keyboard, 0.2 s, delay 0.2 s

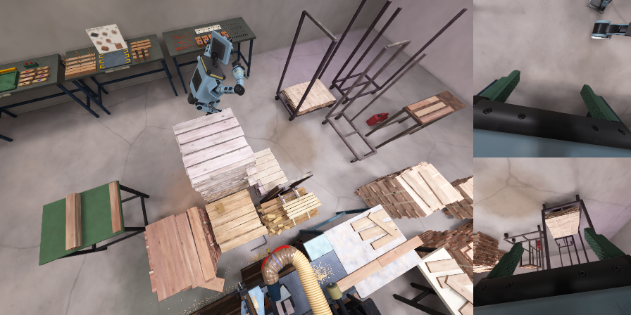R 139 1368 1720, 58 79 20, -34 1 94, 110. L -74 1469 2204, 0 100 0, -94 0 -34, 110. Base. Camera 1716, 2 92 40, 100 -2 0

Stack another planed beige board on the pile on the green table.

B 61 -11 -4.8
